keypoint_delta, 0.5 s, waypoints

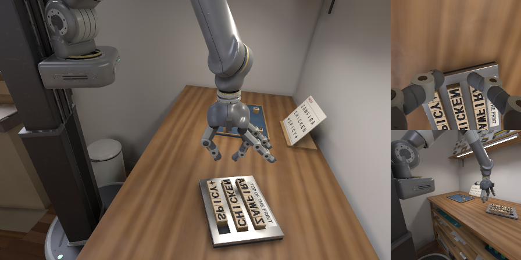R 113 394 504, 9 100 -1, 99 -10 -10, 30, tips 0 -28 176, 30 124 157, 0 25 178, -30 123 158. Base. Camera 484, 3 53 85, 100 -5 0

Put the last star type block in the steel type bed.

R534500685490499511493502483t500500500i500500500m500499500r500501499 B500500500
